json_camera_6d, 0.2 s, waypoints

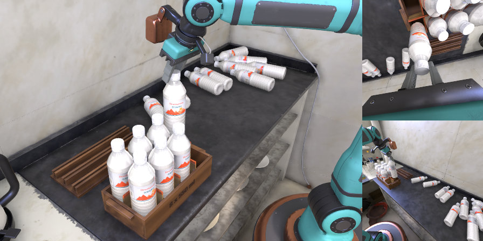R -26 -124 821, -32 61 72, -65 42 -64, 30. Camera 676, 1 -83 -55
{"arm": {"position": [-0.026, -0.124, 0.821], "rotation": [0.692, 0.674, -0.259, -0.645, 0.417, -0.640], "gripper": 0.030}}

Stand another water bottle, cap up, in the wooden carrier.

{"arm": {"position": [-0.027, -0.088, 0.842], "rotation": [0.697, 0.664, -0.270, -0.645, 0.417, -0.640], "gripper": 0.020}}
